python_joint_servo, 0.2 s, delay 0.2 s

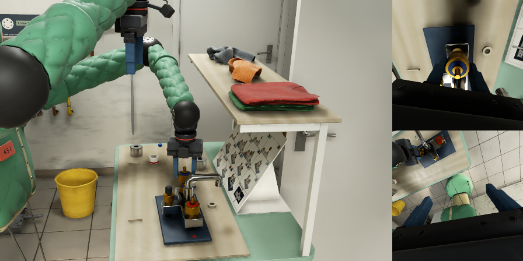R joints 127 40 -83 113 129 -105 80, 538 -97 1376, 0 0 -100, 0 -100 0, 110. L joints 109 43 -111 120 98 -77 159, 658 127 969, 0 0 -100, 100 -8 0, 45. Torso joints 616. Camera 712 -1147 1593, -2 94 -35, 100 3 3
right.servo_j([2.221, 0.695, -1.449, 1.971, 2.256, -1.837, 1.402])
right.gripper.move(0.110)
left.servo_j([1.904, 0.743, -1.931, 2.086, 1.709, -1.338, 2.777])
left.gripper.move(0.045)
torso.move(0.616)

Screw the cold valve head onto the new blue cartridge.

left.servo_j([1.886, 0.741, -1.938, 2.087, 1.688, -1.327, 2.782])
left.gripper.move(0.037)
